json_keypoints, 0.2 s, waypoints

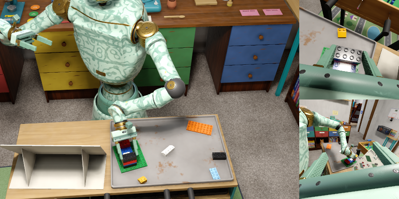R 416 -114 475, -7 99 -11, 91 11 39, 110. L 499 366 87, 52 56 -64, 73 -68 0, 62. Base. Camera 1378 903 1490, -63 -31 -71, -47 88 2
{"right": {"points": [424.1, -232.6, 487.9, 356.4, -120.7, 448.9, 475.0, -106.6, 500.2]}, "left": {"points": [436.4, 298.2, 163.5, 529.3, 337.7, 86.7, 469.1, 393.8, 86.8]}, "base": [0.0, 0.0, 0.000]}

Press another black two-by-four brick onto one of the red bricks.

{"right": {"points": [424.0, -232.6, 487.9, 356.3, -120.7, 449.0, 475.0, -106.6, 500.3]}, "left": {"points": [436.3, 298.7, 161.2, 525.5, 341.4, 84.3, 472.6, 390.9, 84.4]}, "base": [-0.1, 0.0, 0.000]}
